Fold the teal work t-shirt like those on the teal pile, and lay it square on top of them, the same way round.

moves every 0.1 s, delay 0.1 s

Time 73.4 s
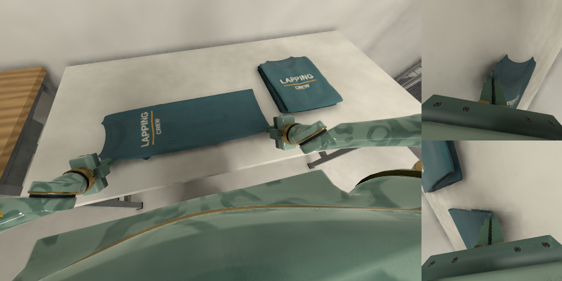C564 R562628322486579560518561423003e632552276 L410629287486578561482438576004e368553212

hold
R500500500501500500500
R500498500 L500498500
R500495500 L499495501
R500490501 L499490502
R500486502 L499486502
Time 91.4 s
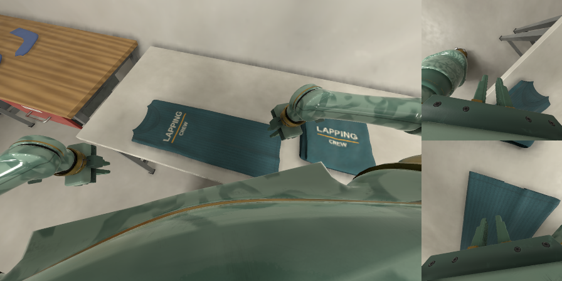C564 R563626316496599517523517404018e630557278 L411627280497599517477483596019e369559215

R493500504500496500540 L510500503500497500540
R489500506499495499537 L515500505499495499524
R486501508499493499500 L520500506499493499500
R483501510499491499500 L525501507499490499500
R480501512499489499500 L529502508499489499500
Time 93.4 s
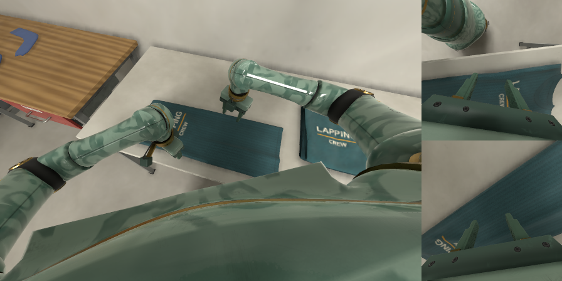C564 R523629340497600504584505445060e588576308 L470630298497600504417495555060e408586267

R479500512499488499500 L532500509499489498500
R479500512499488499500 L532500509499489498500
R480501512499489499500 L531501509499489498500e528503511
R482501511499491499500 L527501508499490499500
R485500509499492500500 L522500506499492499500
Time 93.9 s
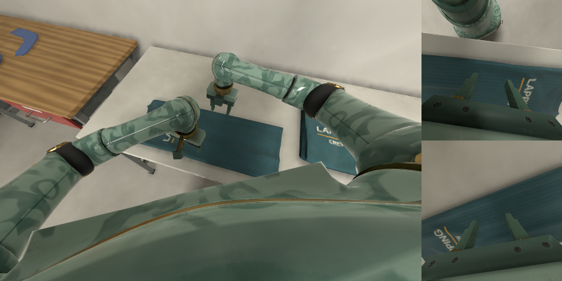C564 R511630348500600500594500466060e574576312 L489630303499600500406499534060e423586275

R489500506500494500500 L517500505500494499500
R492500504500496500500 L512500503500496499500
L506500501500498499500
R498499500
R499499500501500500500
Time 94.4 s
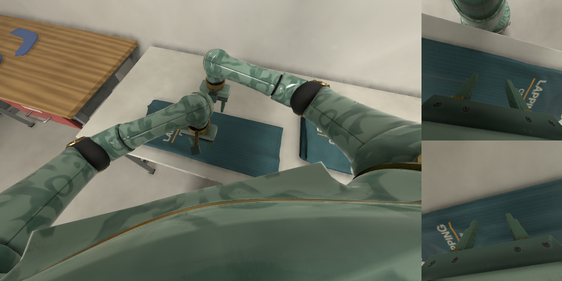C564 R507630350500600499596500472060e569575313 L494631305500600500404500528060e428586277

hold
hold
R501505499 L500504500
R501510499 L500510499
R500514499 L500514499
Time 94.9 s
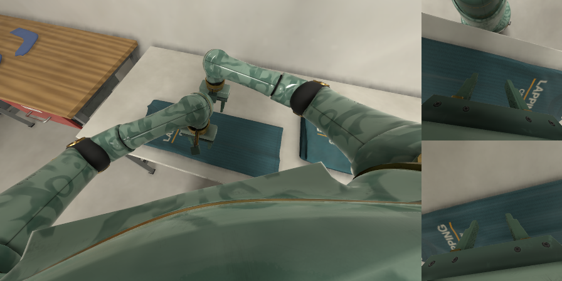C564 R507631350500600500596500472060e569577312 L494632305500600500404500528060e428587276

R500516499 L500517499
R500518499 L500518500e504512490
R501518499 L500518500
R501518499 L500518499
R500517499 L500517499
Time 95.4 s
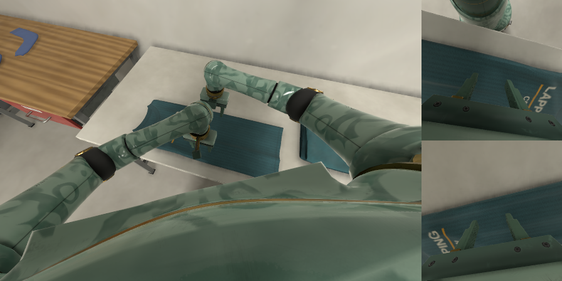C564 R507641350500600500596500472060e567581310 L494642305500600499404500528060e430593271

R500514499 L500515500501500500500
R500511499 L500512500
R500506499
R500502499 L500501499
R500500500
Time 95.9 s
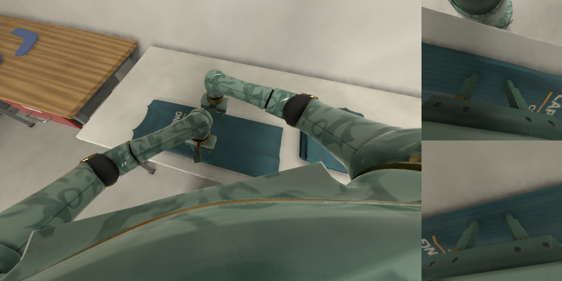C564 R507647349500600500596500472060e566583309 L494648305500600500404500528060e431595269

hold
hold
R500501500 L500501500
R500502500 L500503500
R500503499 L500503499
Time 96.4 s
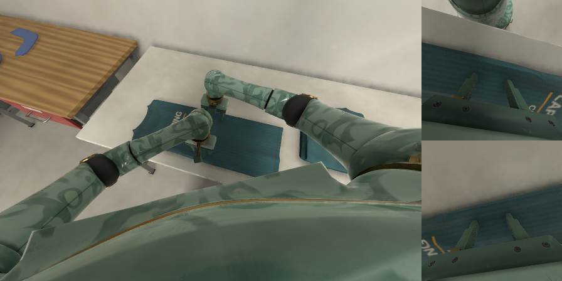C564 R507648350500600500596500472060e566583309 L494648305500600500404500528060e431595269

R500503499 L500503499
R500503499 L500503499
R500503500 L500502500
R500503500 L500502500
R500503499 L500503500
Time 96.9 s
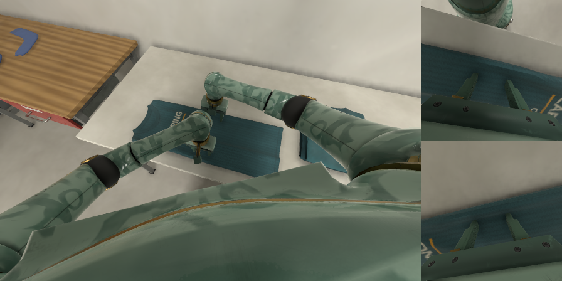C564 R507649350500600500596500472060e565584308 L494650305500600500404500528060e431596268

R500504499 L500503500
L500503500
hold
hold
hold
R500504499
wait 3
R500503499499500500492 L500503500500499500492
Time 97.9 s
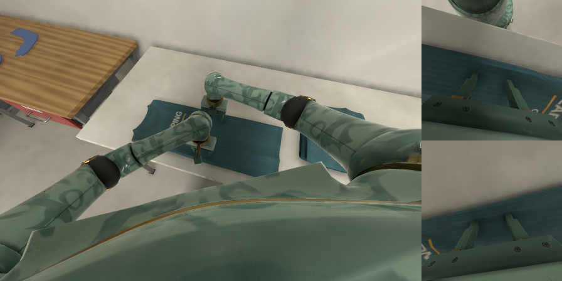C564 R507650350500600501596500472056e565584308 L494651305500600501404500528058e431596268

hold
R501503500500500500492 L500502499500500500492
hold
R501503499499500499492 L500503500499500501492
hold
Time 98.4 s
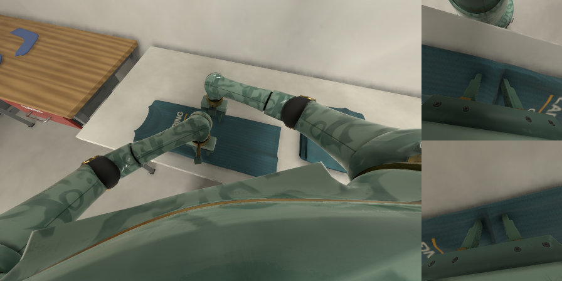C564 R507650350500600500596500472037e565584308 L494651305500600500404500527037e432596268

R501503500500500500492 L499502500500500500492
hold
R501504499500500500492 L499503499500500500492
hold
R501503499499500499492 L500503499500500500492
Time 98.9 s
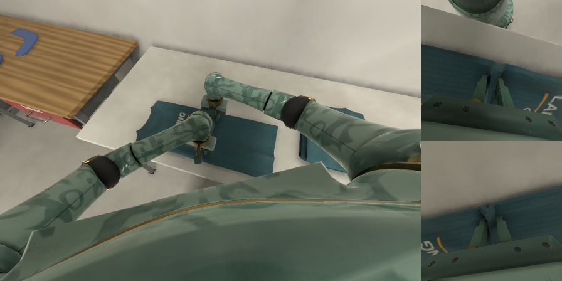C564 R507650350499600500596501473022e565584308 L494651305500600501404500527022e431596268

hold
R500504500500500500494 L500503500499500500493
hold
R501503500500500500497 L500503500500500500496
L499503500
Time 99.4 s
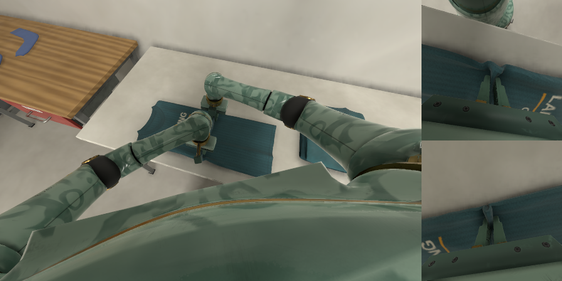C564 R507650350500600500596500473008e565584308 L494650305501600501404500527008e431596268

R501503500500500500497 L499502499500500501497
hold
L500503500500500500497
hold
hold
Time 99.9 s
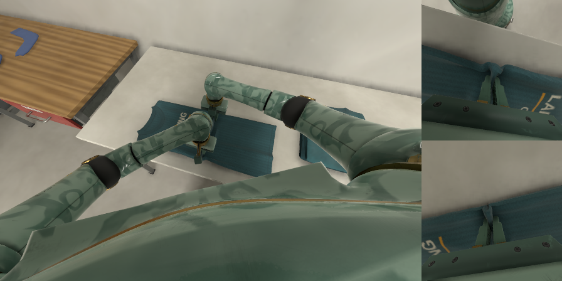C564 R507650350500600500596500473008e565584308 L494650305500600501404500527007e431596268

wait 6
R501504499
hold
R501503500
hold
hold
hold
hold
R501500500 L500499499
R501496500 L500494499
R500489500 L500488500
R500482500 L500483500
R500478500 L500479499
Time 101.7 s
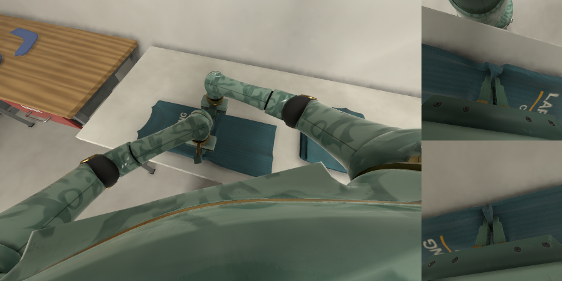C564 R507646349500600500596500473008e567582309 L494647305500600501404500527007e430594269

R500477500 L500477500499500500500
R500477500 L500477500
R500476500 L500477500
R500476500 L500477499
R500477500 L500476499
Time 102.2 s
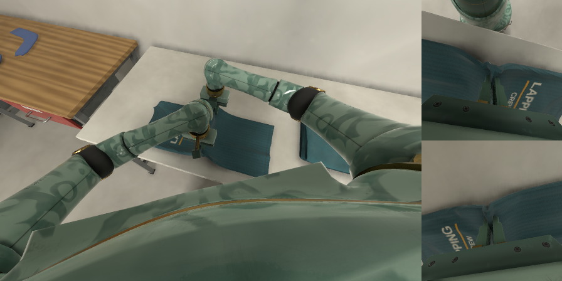C564 R507634350500600500596500473008e569577312 L494634305500600500404500527007e428588275

R500477500 L500477500
R499477500 L500477500e499487510
R499477500 L501477499
R500477500 L501477499
R500476500 L500477500
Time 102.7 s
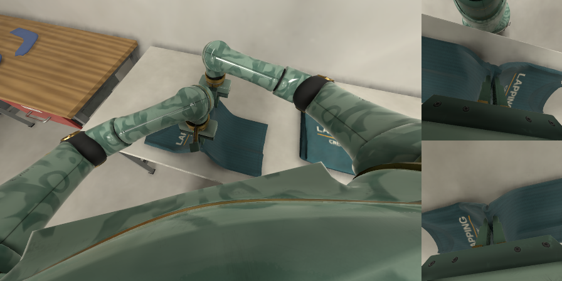C564 R507621350500600500596500473008e570571315 L494622305500600500404500527007e427580281

R500476500499500500500 L500477500
R500477500 L500477499
R500477500 L500477499e499482509
R500478500 L500478500e500484508
R500480500 L500480500e500484507
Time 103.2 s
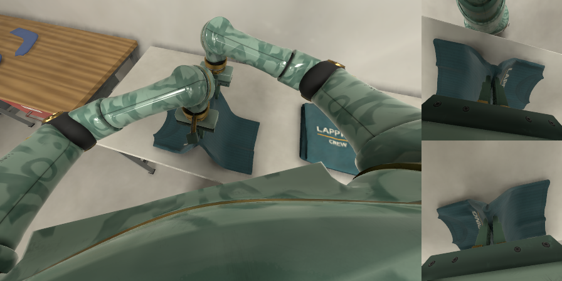C564 R507609350500600500596500473008e571563318 L494609305500600500404500527007e426570286

R500485500 L500485499499500500500e500487506
R500490500 L500490499
R500495500 L500495500
hold
L500499499
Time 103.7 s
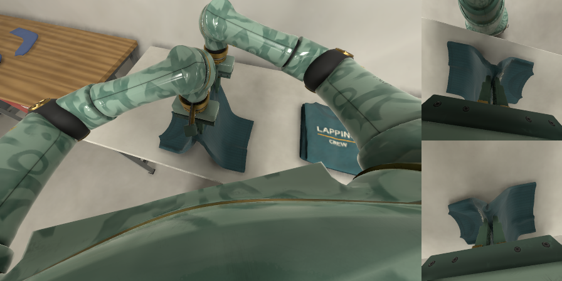C564 R507603350500600499596500473008e571560319 L494603305500600499404500527007e425565288

hold
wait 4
R500496500 L500496500
R500492500 L500492500
R500487499 L501488499
R500483499 L501484498
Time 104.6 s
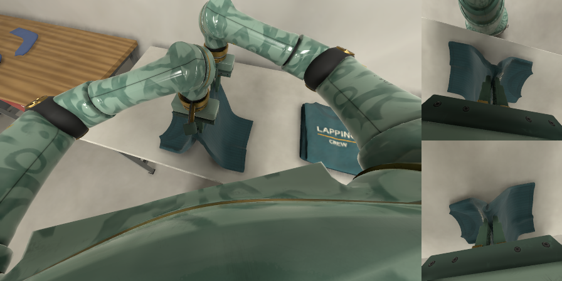C564 R507601350500600499596500473008e571558320 L494601305500600499404500527007e425562289

R500479500 L500480499
R500477500 L500477500e500482505
R500476499 L500476500
R500476499 L500476499500501500500
R500476500 L500477499
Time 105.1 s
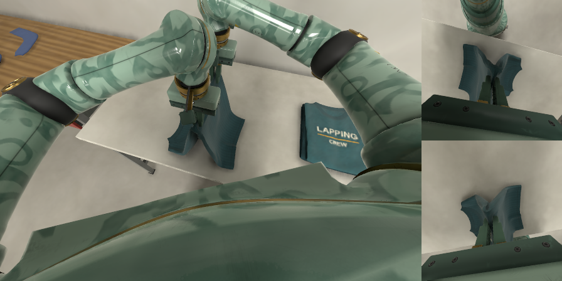C564 R507589350500600500596500473008e571549322 L494590305500600499404500527007e425552292

R500476500 L500477499
R500475500 L500476499e500481502
R500475499500501500500 L500476499e501481502
R500476499 L500476499e502479502
R500476500 L500476499e501479501
